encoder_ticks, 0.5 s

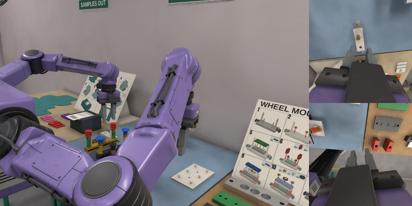R joints 144 90 65 115 -11 -155 76, 374 -421 197, 0 1 -100, 30 -95 -1, 25. L joints 114 29 70 89 -37 -101 -20, 530 101 107, -1 0 -100, -96 29 1, 32. Torso joints 676. Base. Camera -80 -779 477, 69 67 -27, 70 -71 4
3682,3074,2787,3356,1925,286,2915,25,3348,2372,2850,3056,1628,899,1817,32,676,0,0,2048

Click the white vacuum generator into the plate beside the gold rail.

3678,3126,2763,3356,1864,288,2857,25,3313,2331,2848,3035,1586,943,1812,32,675,0,0,2048
